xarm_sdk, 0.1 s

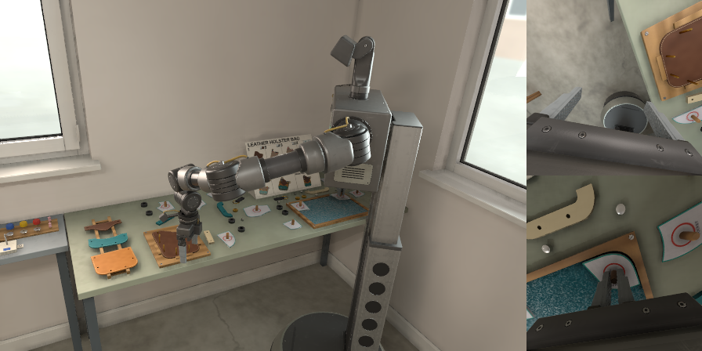R 26 -557 39, 0 0 -100, -87 -50 0, 12. L 577 259 132, 0 0 -100, 0 -100 0, 110. Base. Camera 157 1405 970, 13 -90 -41, -98 -17 5
right.set_servo_cartesian([25.5, -556.5, 39.3, -180.0, 0.0, -60.3])
right.set_gripper_position(90)
left.set_servo_cartesian([577.1, 258.6, 132.0, 180.0, 0.1, 0.0])
left.set_gripper_position(850)
base.move(0.0, 0.0, 0.0)

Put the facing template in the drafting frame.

right.set_servo_cartesian([25.6, -556.6, 35.0, -180.0, 0.0, -60.3])
right.set_gripper_position(0)
left.set_servo_cartesian([577.1, 258.7, 132.0, 180.0, 0.0, 0.0])
